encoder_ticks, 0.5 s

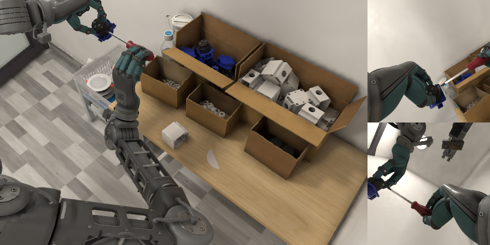R joints 49 43 -88 112 -99 -81 112, 507 -79 1019, 94 15 31, -33 9 94, 18, tips 15 31 123, 20 64 125, 4 64 125, -12 62 121. L joints 53 38 -52 137 11 -94 63, 509 91 1031, 52 -6 -85, -85 2 -53, 27, tips 15 -25 124, 23 -68 125, 6 -67 125, -11 -44 56. Torso joints 249. Base. Camera 91 -573 1579, 46 39 -80, 65 -76 0
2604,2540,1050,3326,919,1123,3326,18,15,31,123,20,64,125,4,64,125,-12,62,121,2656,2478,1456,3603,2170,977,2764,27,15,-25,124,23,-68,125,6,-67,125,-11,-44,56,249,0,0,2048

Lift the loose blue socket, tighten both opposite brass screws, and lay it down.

2611,2504,1043,3245,828,1076,3363,3,17,59,111,20,46,118,5,56,121,-11,59,120,2680,2448,1492,3566,2271,928,2738,12,16,-45,119,22,-56,122,6,-57,121,-11,-44,56,249,0,0,2048
